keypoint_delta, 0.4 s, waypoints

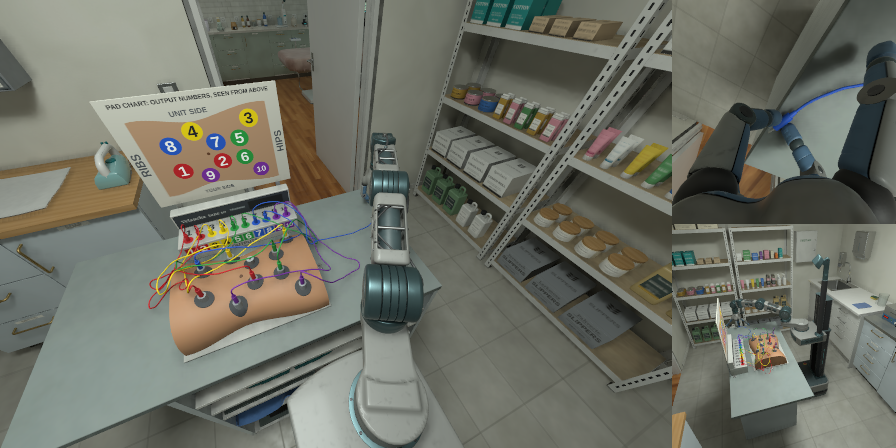R 157 666 798, 0 100 0, -99 0 -15, 7, tips 0 -17 157, 121 0 140, 0 9 157, -120 0 142. Base. Camera 1565, 0 71 70, 100 0 0

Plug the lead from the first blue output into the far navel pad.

R507480485495500492508500504t500503499i495500504m500495497r507500505
